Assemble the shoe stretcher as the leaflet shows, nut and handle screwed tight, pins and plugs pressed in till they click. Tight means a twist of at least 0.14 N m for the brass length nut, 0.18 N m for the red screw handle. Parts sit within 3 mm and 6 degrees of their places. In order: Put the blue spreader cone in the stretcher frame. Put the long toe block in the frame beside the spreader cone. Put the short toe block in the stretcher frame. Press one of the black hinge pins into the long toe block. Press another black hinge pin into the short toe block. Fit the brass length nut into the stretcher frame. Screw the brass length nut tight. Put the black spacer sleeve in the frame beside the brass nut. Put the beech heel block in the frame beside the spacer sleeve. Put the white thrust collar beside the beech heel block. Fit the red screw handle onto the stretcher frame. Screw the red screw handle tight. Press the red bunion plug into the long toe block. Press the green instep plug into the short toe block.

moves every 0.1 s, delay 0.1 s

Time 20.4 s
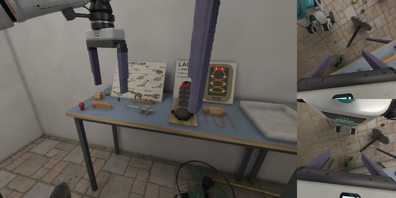C523 R530522277500600500421500561128e563476214 L468537357500600500421500561128e418495306 E538523

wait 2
L498500500
L495499500
L492499500500500499500
L490499500501500498500e491501495
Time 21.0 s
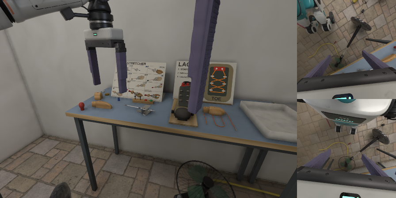C523 R530522277500600500421500561128e563476214 L466537357500600500421500561128e417495306 E538523

L487500500501500498500e489501492
L485500500501500498500e487502493
L483501500500501498500e486504493
L481501499500501497500e484505491
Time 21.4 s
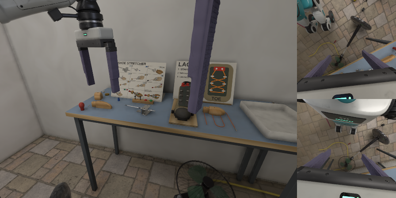C523 R530522277500600500421500561128e563477214 L461537356504600501421502561128e412496304 E538523

L479503498501501496500e481508490
L479504498501502496500e480509490
L479506497500502496500e481511491
L480509496500503495500e480513491
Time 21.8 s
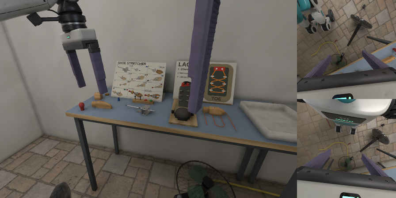C523 R530522277500600500421500561128e563477214 L452538356510599502423506563128e404500299 E538523

L481511495500504495500e480515491
L482513495499505494500e480518492
L486515494499506494500e481520493
L490518494499507493500e482522494
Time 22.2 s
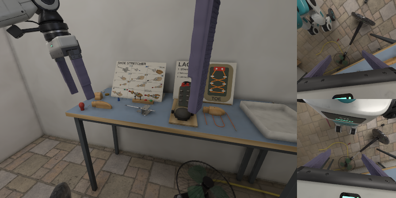C523 R530522277500600500421500561128e563477214 L443544354520598501428514568128e395507295 E538523

L494519493500508493500e484523495
L498520493500510492500e486525497
L503520493500511492500
L508521493500512492500
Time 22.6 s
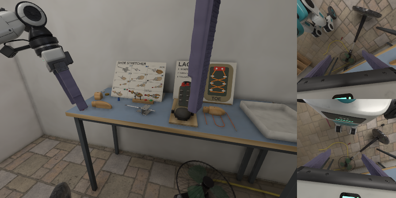C523 R530521277500600500421500561128e563476214 L442552351531595498440522577128e387518293 E538523

L514520493500513492500e493529506
L520519494500513491500e497530511
L526517496500512490500e500528512
L532515497500511490500e504527516
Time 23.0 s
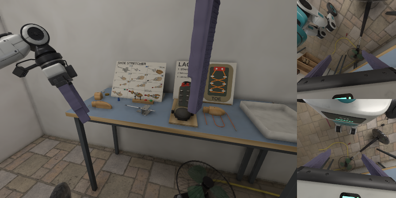C523 R530522277500600500421500561128e563476214 L449561348543590491460528587128e384531295 E538523

L538512497499509491500e509525521
L543509498498508492500e514521525
L545507498497507493500e517518526
L546504496497507494500e521515527
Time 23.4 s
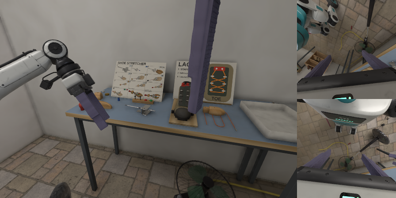C523 R530522277500600500421500561128e563476214 L466566347553583482477534591128e388541304 E538523

Re500500500 L546502493497508497500e525509528
L545501492497508500500e529503528
Re501500500 L547499490498509503500e534495530
L542499488500509505500e533489525
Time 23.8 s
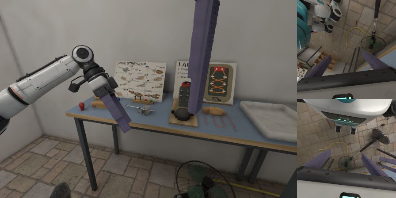C523 R530522277500600500421500561128e563477214 L487567344552581472489539591128e398546316 E538523

L533498488502507507500e531486520
L529498489503506509500e531481517
L525497491504506510500e531478514
L521496493506505510500e529474510
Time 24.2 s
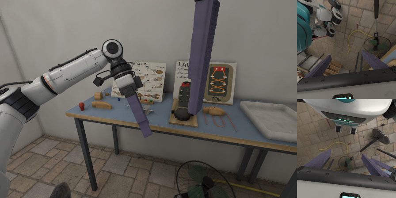C523 R530522277500600500421500561128e563476214 L501566339538587469494535593128e413540326 E538523

L517495495507503510500e526472506
L513494496507502510500e524473503
L509494498508501510500e522473500
L507493500509500510500e521473498
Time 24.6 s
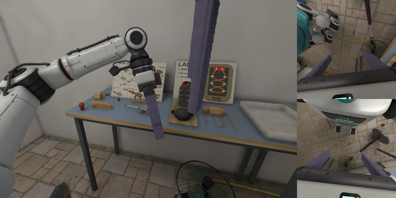C523 R530522277500600500421500561128e563476214 L508564337522595477494525597128e425528330 E538523

L505492502509500509500e518474496
L503493503508499508500e514476494
L501493503507498507500e512479494
L500492503507498506500e510482494
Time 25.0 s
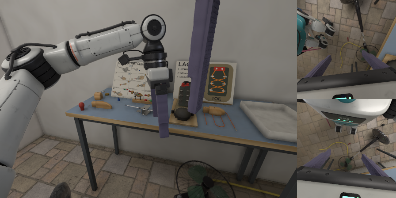C523 R530522277500600500421500561128e563477214 L510561338509599490490511599128e433516328 E538523

L500493503506499505500e508485494
L500495502505499504500e507487494
L499496502504499503500e504490495
L499496502503499502500
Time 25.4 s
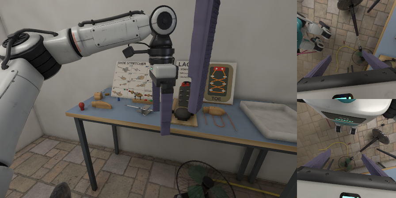C523 R530522277500600500421500561128e563477214 L510558339501600498488502599128e437509325 E538523

hold
hold
hold
R500497500e500496500 L500497500e501496500
R500489500e500489500 L500489500e501489500
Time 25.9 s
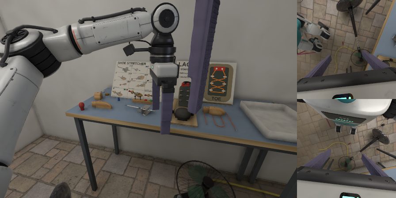C523 R530522277500600500421500561128e563477214 L509557339500600500487500599128e438508325 E538523

R500482500e500482500 L500482500e501482500
R500480500e500479500 L500480499e500479500
R500482500e500481500 L500482500e500481500
R500489500e500488500 L500489500e501488500
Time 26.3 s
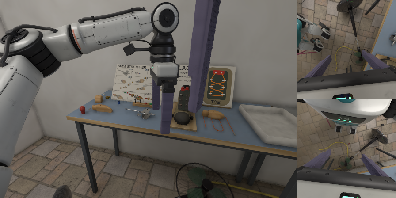C523 R530522277500600500421500561128e563478214 L509557339500600500487500599128e438509325 E538523

hold
L500500500
hold
hold
hold
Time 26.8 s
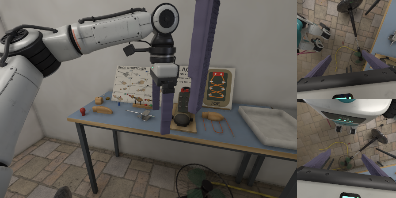C523 R530522277500600500421500561128e563477214 L509557339500600500487500599128e438508325 E538523

B500500502
B500500507
B500500516
B500500525
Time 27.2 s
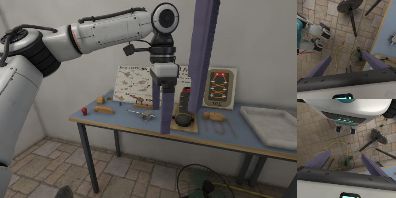C523 R530522277500600500421500561128e563477213 L509557339500600500487500599128e438508325 E538523

B500500534
L499500500 B500500541
R499500500 B500500549
B500500556
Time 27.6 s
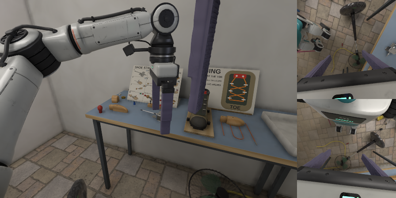C523 R530522277500600500421500561128e563477212 L509557339500600500487500599128e440508325 E538523

B500500562
L499500500 B500500567
B500500572
B500500576
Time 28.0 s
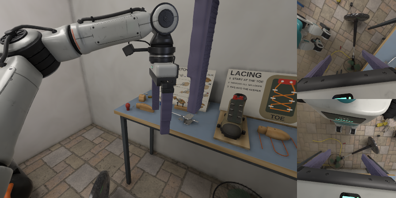C523 R530522277500600500421500561128e563477212 L509557339500600500487500599128e440508326 E538523

B500500578
B500500579
B500500580
B500500580
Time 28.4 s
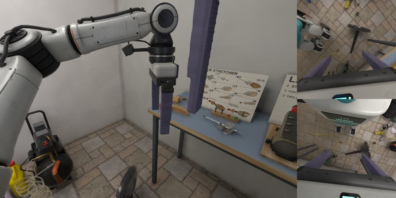C523 R530522277500600500421500561128e563477212 L509557339500600500487500599128e441508326 E538523

B500500579
B500500576
B500500573
B500500569
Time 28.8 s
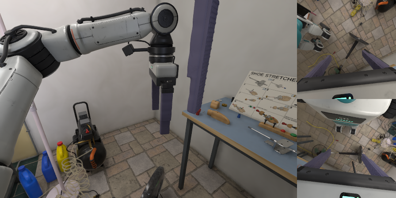C523 R530522277500600500421500561128e563477212 L509557339501600500487500599128e440508326 E538523

B500500563
B500500557
B500500551
B500500544
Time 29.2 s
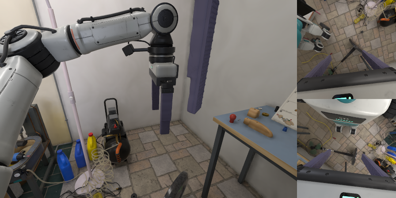C523 R530522277500600500421500561128e563477212 L509557339501600500487500599128e439508326 E538523

B500500536
L501500500 B500500527
B500500518
L501500500 B500500510
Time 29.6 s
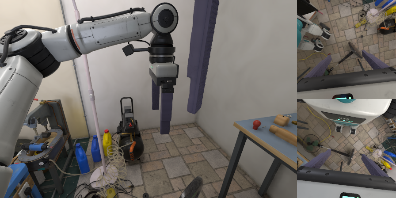C523 R530522277500600500421500561128e563477213 L509557339500600500487500599128e438508325 E538523

R501500500 L501500500 B502500501
B509500491
R501500500 B520500480
B531499471
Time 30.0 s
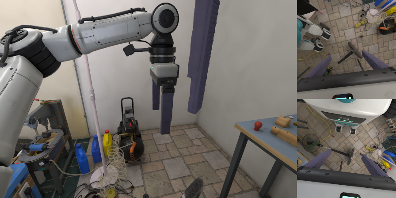C523 R530522277500600500421500561128e563477214 L509557339501600500487500599128e436508324 E538523

L502501501 B540499463
L502500500 B548498455
R501500500 B555497448
B560497443
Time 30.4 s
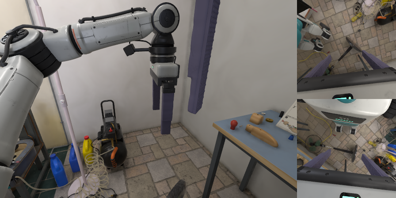C523 R530522277500600500421500561128e562477213 L510557339500600500487500599128e434508321 E538523

B563497439
R501500500 L501500500 B566496437
L501500500 B566496437
B565496438
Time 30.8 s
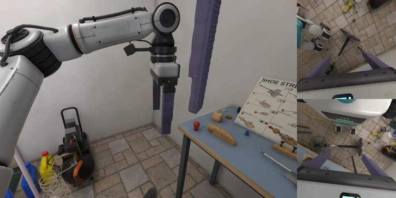C523 R530522277500600500421500561128e561477212 L510557339500600500487500599128e433508320 E538523

B562496441
B558497445
B552498450
B544498457
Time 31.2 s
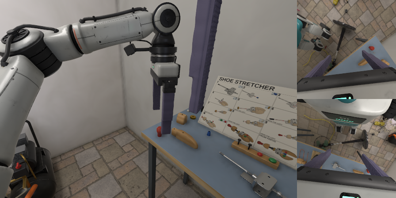C523 R530522277500600500421500561128e561476212 L510557339500600500487500599128e434507321 E538523

B536498466
L499499499 B527499475
B516500484
R497500500 L497499500 B506500493
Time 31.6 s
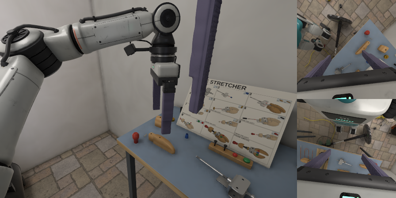C523 R530522277500600500421500561128e562476213 L510557339500600500487500599128e437507323 E538523

R497499499
L499499499
hold
hold
